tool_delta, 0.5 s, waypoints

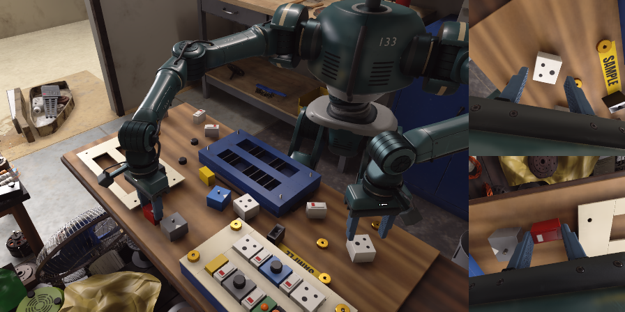R -201 623 603, -1 100 -1, -72 0 69, 44. L 274 586 496, 1 100 -1, -100 1 -7, 58. Base. Camera 672, 0 61 79, 100 0 0

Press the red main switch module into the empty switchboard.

R474484433500500528490 L500499499 B500500500
